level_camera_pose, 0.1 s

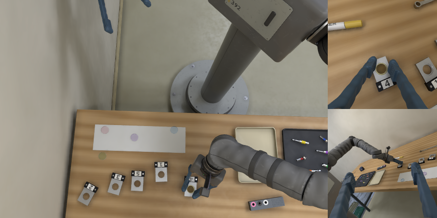R -101 711 451, 45 7 -89, -83 39 -39, 124. L 103 985 -52, -31 82 -47, -84 0 55, 27. Camera 1013, 1 97 23, 100 -1 0
R475678363545507411417539461124 L526746237469582453416500555027

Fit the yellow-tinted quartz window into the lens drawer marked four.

L526746237469582452416500555041
